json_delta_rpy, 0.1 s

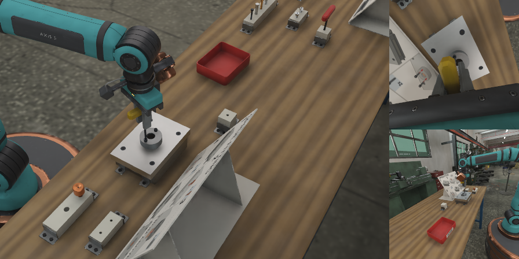R 473 319 160, -1 0 -100, -100 -8 1, 17. Camera 1228 -81 1041, -55 41 -73, 58 82 2

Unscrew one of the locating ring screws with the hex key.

{"arm": {"position": {"x": -0.5, "y": -0.1, "z": 0.4}, "rotation": {"roll": 0.0, "pitch": -0.4, "yaw": -11.8}, "grip": 0.01}}
